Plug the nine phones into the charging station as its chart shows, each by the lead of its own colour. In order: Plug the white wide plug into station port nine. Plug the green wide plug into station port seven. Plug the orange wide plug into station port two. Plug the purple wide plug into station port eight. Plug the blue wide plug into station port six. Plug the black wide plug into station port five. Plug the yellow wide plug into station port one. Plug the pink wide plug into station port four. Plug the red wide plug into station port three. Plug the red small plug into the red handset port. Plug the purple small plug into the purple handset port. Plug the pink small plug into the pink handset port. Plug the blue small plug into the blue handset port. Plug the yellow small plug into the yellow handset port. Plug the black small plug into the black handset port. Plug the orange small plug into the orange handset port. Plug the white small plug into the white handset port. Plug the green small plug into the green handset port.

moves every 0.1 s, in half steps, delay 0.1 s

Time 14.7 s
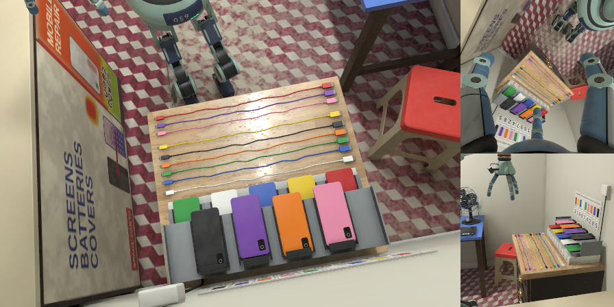C574 R413650375500600501591500542142t500418647i571541647m429541647e438616453

hold
B501502498
B503507493
B507513485
B510519478
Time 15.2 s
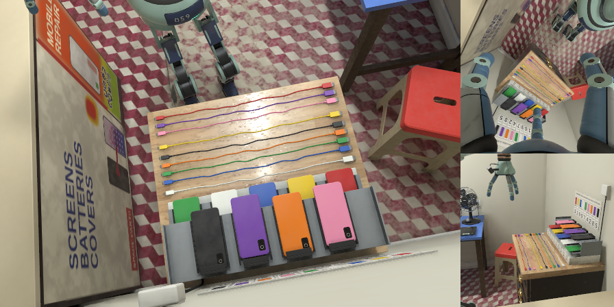C574 R414650376500600501591500541142t500418647i571541647m429541647e439616453

B513525473
B515529469
B517532465
B517533463
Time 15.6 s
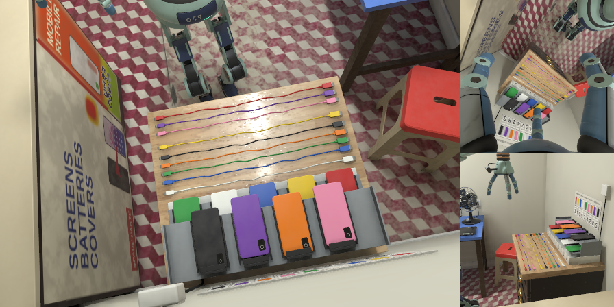C574 R420650378500600501595500531142t500418647i571541647m429541647e454616452

B517532464
B517531466
B515528468
B513524472
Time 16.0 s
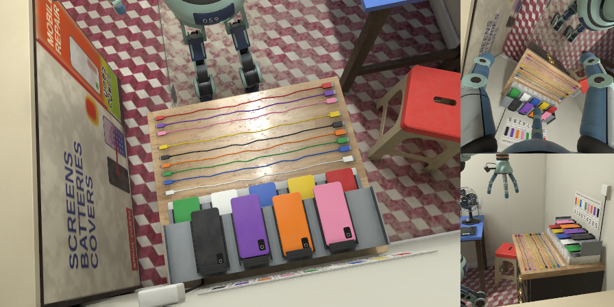C574 R426650379500600501598500521142t500418647i571541647m429541647e467616449

B510519478
B507514485
B503507492
hold
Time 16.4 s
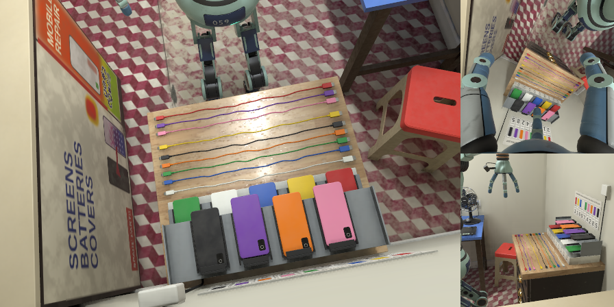C574 R429650379500600501599500516142t500418647i571541647m429541647e474616447

hold
hold
hold
hold
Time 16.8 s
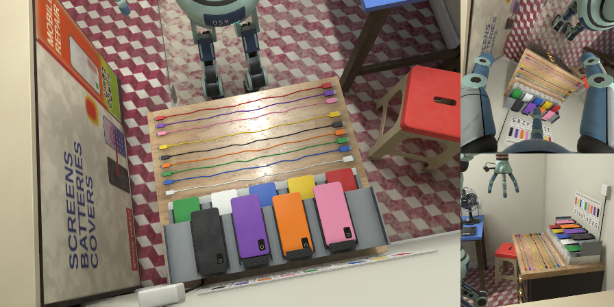C574 R428650379500600501599500516142t500418647i571541647m429541647e473616448

hold
hold
R500504500
R500512500e500512500
R500522500e500526497
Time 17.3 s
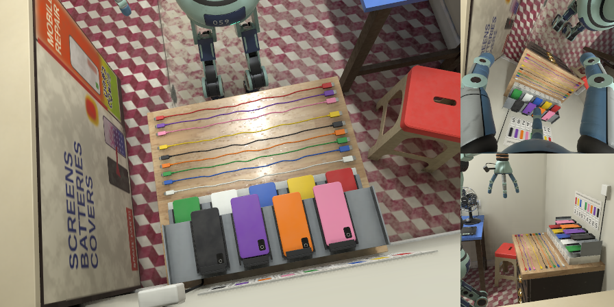C574 R428651379500600501599500516142t500418647i571541647m429541647e474617448

R500534500e500538497
R500544500e503540500
R500552500e503540502
R500550500e504538501
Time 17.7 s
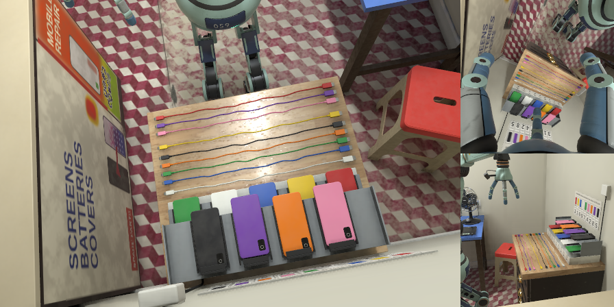C574 R428659379500600501599500516142t500418647i571541647m429541647e474623448

R500544500e503540500
R501540498e502540497
R501540498e502540497
R498542499e503540495
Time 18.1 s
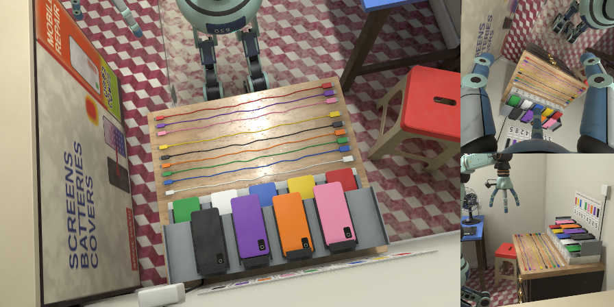C574 R429670379500600501599500516142t500418647i571541647m429541647e475634447

R498542499e503542495
R500542500e505544493
R501542498e506544495
R501542498e506544495
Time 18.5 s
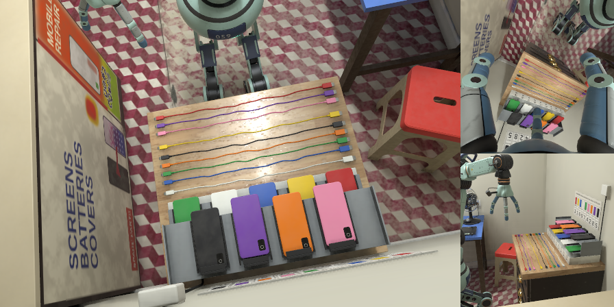C574 R428680379500600501599500516142t500418647i571541647m429541647e476644446

R500540500e507544493
R499540502e507544493
R499538502e507544493
R502532501e507544490
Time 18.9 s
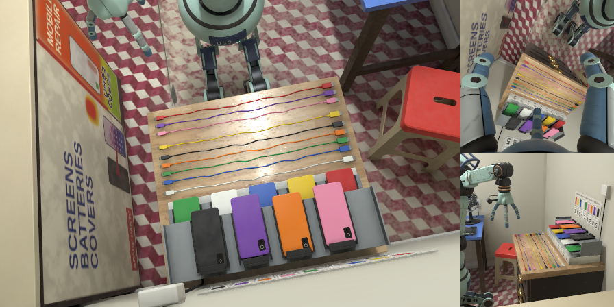C574 R428688379500600501599500516142t500418647i571541647m429541647e477651445

R502522501e505540489
R499508502e502522494
R499502502
hold
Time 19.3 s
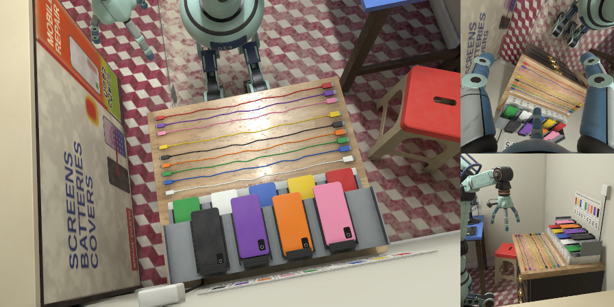C574 R428691379500600501599500516142t500418647i571541647m429541647e478659444

hold
hold
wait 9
R504508488501514498500t500508500i493496500m507496500
R506516475501530498500t500512500i490494500m510494500
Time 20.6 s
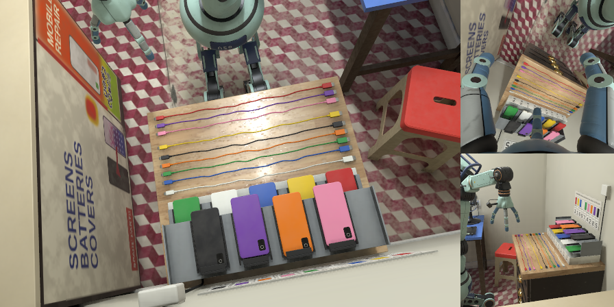C574 R429692379500600501599500514142t500418647i571541647m430541647e478659443

R508522469501536498500t500511500i490495500m510495500
R508522469500536497500t500508499i491495499m509495499
R506520470500536497500t500506500i491495500m509495500
R506520470501536496500t500505500i491494500m509494500
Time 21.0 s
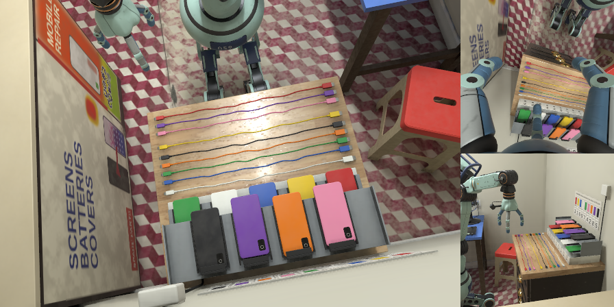C574 R430696373502600502600499490120t500431647i559534647m441534647e476660441

R508522469501536496500t500506500i490494500m510494500
R508522469501538498500t500507500i490494500m510494500
R508522469501536498500t500508500i490494500m510494500
R506520470501536496500t500508500i490494498m510494498
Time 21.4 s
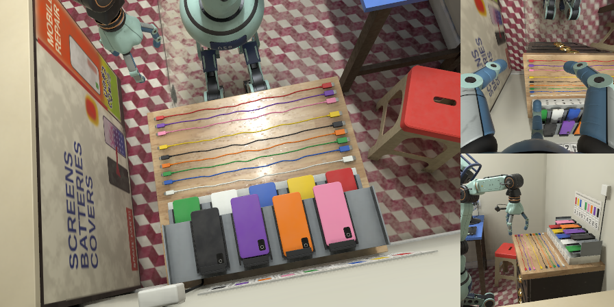C574 R432701366504600502591497459094t500440647i546526647m454526647e473662435

R506520470501536496500t500508500i490494494m510494494
R508522469500536497500t500508500i490494490m510494490
R508522469500536497500t500508500i489494488m511494488
R508520469500536497500t500512494i490494491m510494491
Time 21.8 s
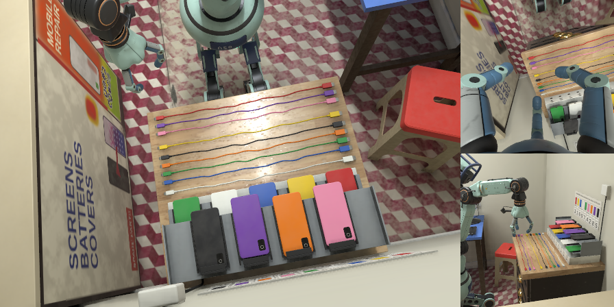C574 R434706359507600501576496436067t500450647i532518639m468518639e471663431

R508520469501538498500t500512491i490495495m510495495
R506522470502538497500t500512489i491495499m509495499
R506522470501536496500t500512491i489494500m511494500
R508520469500536497500t500509494i496497500m504497500
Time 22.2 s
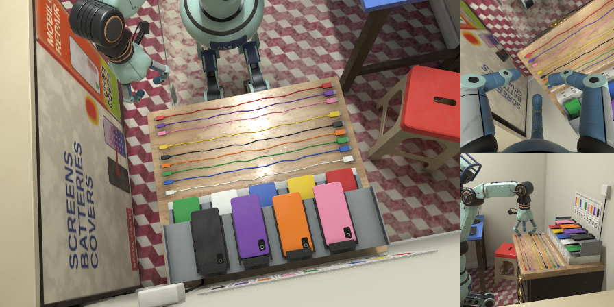C574 R435710352508600500555495417039t500466637i521512633m479512633e469665427

R508520469500536497500t500507498i495497500m505497500
R508522469500536497500t500505500
R506522470500536497500t500505500
R506520470500536497500t500508500
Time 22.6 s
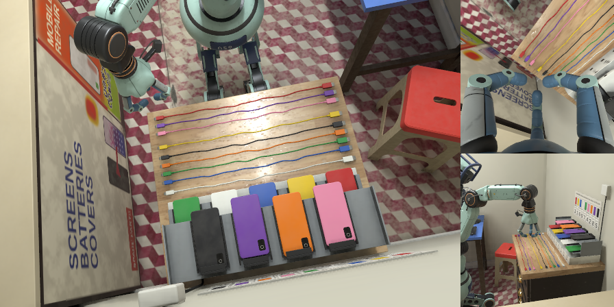C574 R437715345510599498530495405023t500475633i515508633m485508633e468667423

R506520470498538499500
R505522469497538498500t500505500
R505520469497536498500t500501498i497499498m503499498
R506520470497536498500t500502498i495497497m505497497
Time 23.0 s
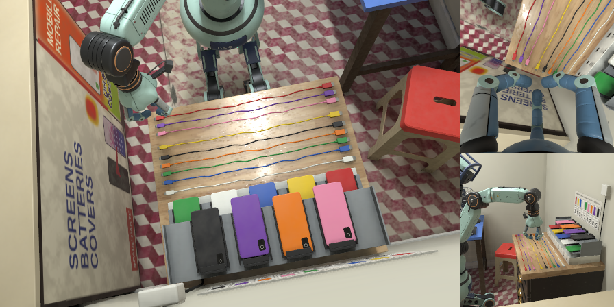C574 R438720338510599494501494400017t500483633i514508633m486508633e467669420

R506520470497536498500t500501500i501500500m499500500
R505520472497534498500i502501501m498501501
R503512482498520499500
hold
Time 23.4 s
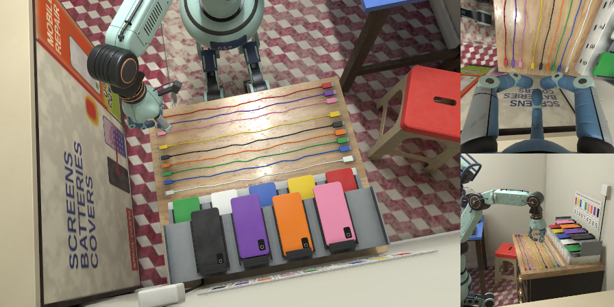C574 R439724332509599490475492403015t500484632i513507632m487507632e467671418

hold
hold
R504510488498516499500
R506518475498532499500
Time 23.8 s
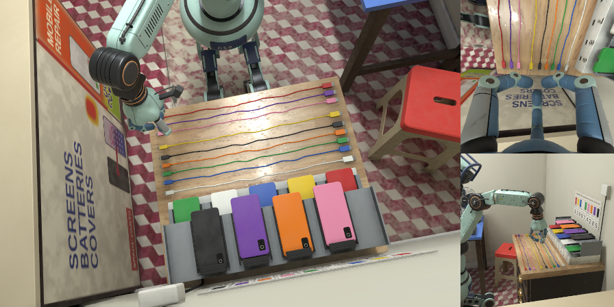C574 R439724331509599489473492404016t500484632i514508632m486508632e467671418

R505520469498538499500
R505522469498538499500
R506522470497536498500
R506520470496536499500
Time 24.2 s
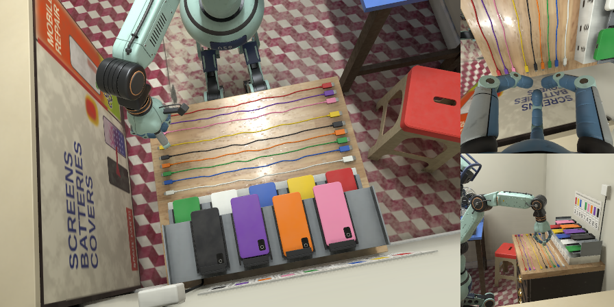C574 R441729324506599486447491416016t500484632i514508632m486508632e467673414

R506520470498536499500
R508522469497536498500
R506522470497538498500
R505522472497536500500
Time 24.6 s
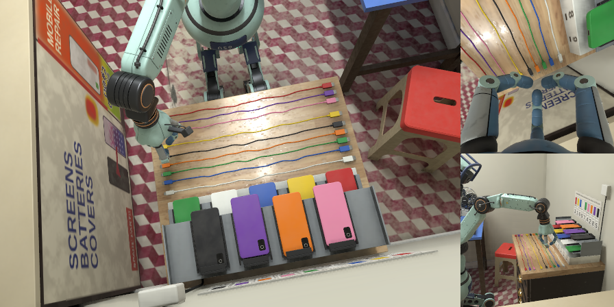C574 R442734317503598483426490434016t500484632i514508632m486508632e467676411

R505522472497536500500
R505524472497538498500
R507524473497536498500
R507524473497536500500
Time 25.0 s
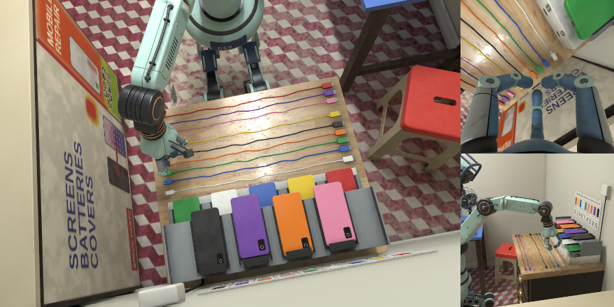C574 R443739311498598481410490458016t500484632i514508632m486508632e468679406

R505526476497536500500
R505528476497536500500
R505528476497538500500
R503530478497538500500
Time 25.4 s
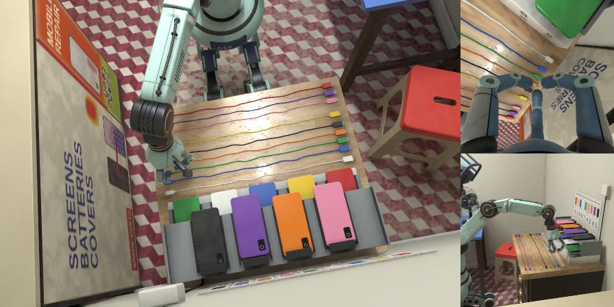C574 R444745306492598481402489485016t500484632i514508632m486508632e469683402

R504530481497536500500
R504530481497536500500
R504528481497534500500
R504526483497530500500
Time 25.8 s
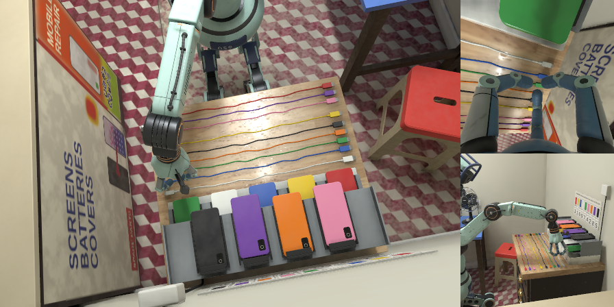C574 R445751301486597482402489513016t500484632i514508632m486508632e470688397

R501516491499518502500
hold
R500500500
hold
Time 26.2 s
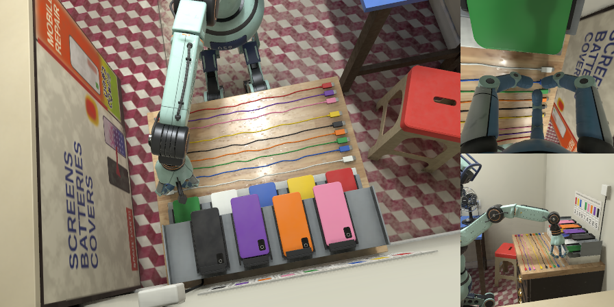C574 R445754299484597483404488524016t500484632i514508632m486508632e470689396

hold
R494518491501500498500
R488536479502500497500
R490546480
R496544488
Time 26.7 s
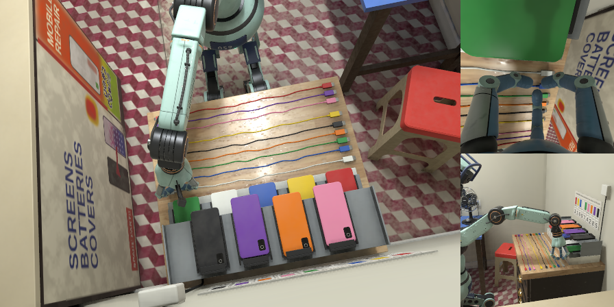C574 R443759297485598484404489524016t500484632i514508632m486508632e468695392

R501532496
R498522499
R498510499
hold
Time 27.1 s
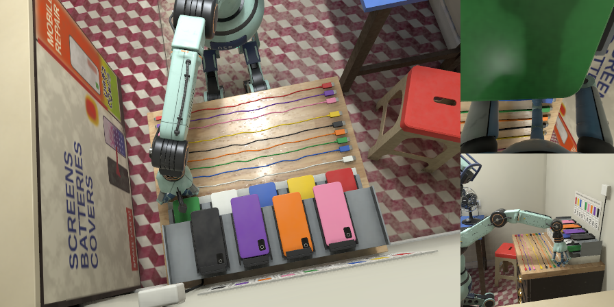C574 R443765296485597484404489524015t500484632i514508632m487507631e468696391

R500508500m499501502
hold
R498508499i500500501m498501502
Rm497501502
Rt500505500i496498501m502499502
hold
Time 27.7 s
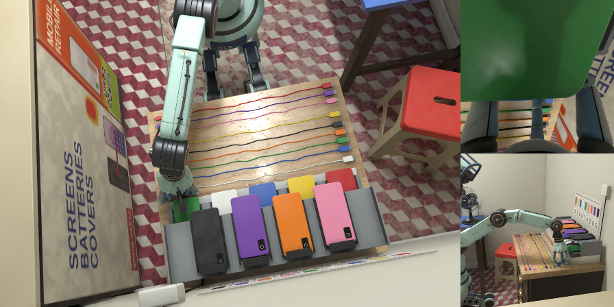C574 R443765296485597484404489524015t500484633i514508632m487507631e468696391

Rt500505500m503498501
Rt500505500i496498501m504498500
Rt500505500i496498501m504498500
Rt500505500i497498501m504498500
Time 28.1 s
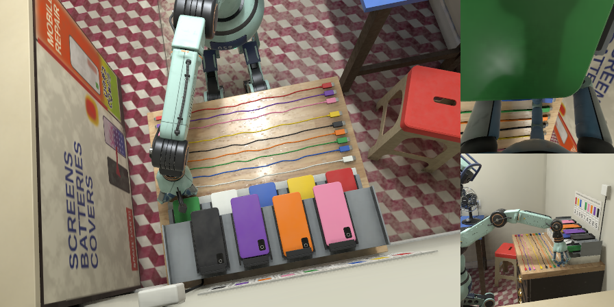C574 R443765296485597484404489524005t500490633i509506631m491505633e468696391

Ri497498501m502499500
Rt500500499i497498501m499500500
Ri497498501m499500500
Ri496498501
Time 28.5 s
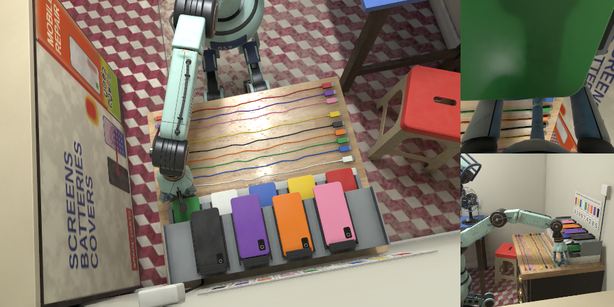C574 R443765296485597484404489524001t500491633i506503632m492505633e468696391

hold
Ri496498501
R499508502
R499498502t500503498i498499499m503499498
